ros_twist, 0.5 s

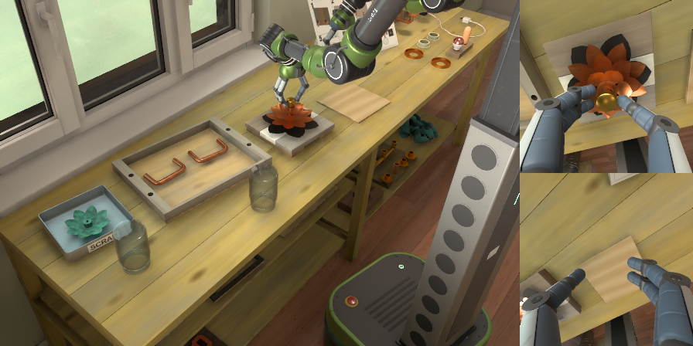R 675 -211 169, 0 0 -100, -31 -95 0, 59, tips 0 -39 145, 12 38 147, -12 37 147. L 570 109 131, 0 1 -100, -22 -98 -1, 31, tips 0 24 145, 12 -23 147, -12 -24 147. Base. Camera -541 1098 1059, 60 -47 -64, -61 -79 1

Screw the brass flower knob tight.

right_twist: {linear: {x: 0.000, y: 0.000, z: 0.000}, angular: {x: 0.00, y: 0.00, z: 0.00}}
right_gripper: {position: 0.060}
right_thumb: {thumb_x: 0.000, thumb_y: 0.000, thumb_z: 0.000}
right_index: {index_x: 0.000, index_y: 0.000, index_z: 0.000}
right_middle: {middle_x: 0.000, middle_y: 0.000, middle_z: 0.000}
left_twist: {linear: {x: 0.000, y: 0.001, z: 0.000}, angular: {x: -0.01, y: 0.01, z: 1.91}}
left_gripper: {position: 0.024}
left_thumb: {thumb_x: 0.000, thumb_y: -0.007, thumb_z: 0.002}
left_index: {index_x: 0.000, index_y: 0.010, index_z: 0.000}
left_middle: {middle_x: 0.000, middle_y: 0.012, middle_z: 0.000}
cmd_vel: {linear: {x: 0.000, y: 0.000}, angular: {z: 0.000}}
